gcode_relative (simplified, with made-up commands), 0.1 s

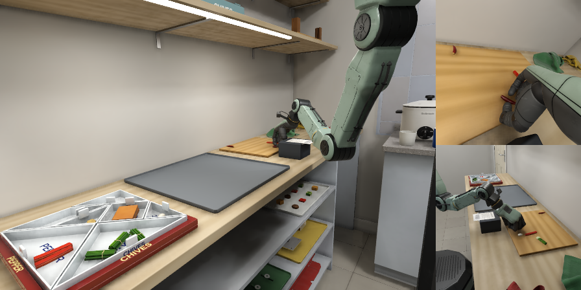R 583 -374 16, 16 18 -97, 74 -67 0, 10, tips 22 36 129, 23 77 131, 8 53 89, -13 48 79. Base. Camera -56 850 333, 64 -74 -21, -76 -64 -4

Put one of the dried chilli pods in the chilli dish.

G91 G1 X-0.1 Y-0.3 Z-1.1 A0.0 B0.0 C0.0 S11.2
